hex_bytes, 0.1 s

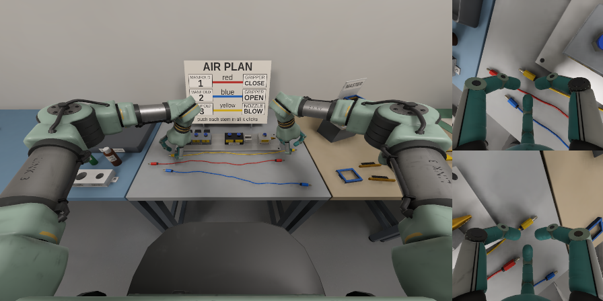R 292 483 482, 41 91 5, 56 -21 -80, 26, tips 0 -21 132, 18 11 133, -18 11 133. L -226 484 452, -41 91 3, 50 20 84, 27, tips 0 21 133, 19 -11 132, -19 -10 132. Base. Head 0 46. Camera 519, 0 72 69, 100 0 0

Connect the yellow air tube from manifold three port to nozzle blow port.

80C8018167E682F80DCFD80080080080080080080080080081C80F8417C68187A4D03800800800800800800800800800800800800800800
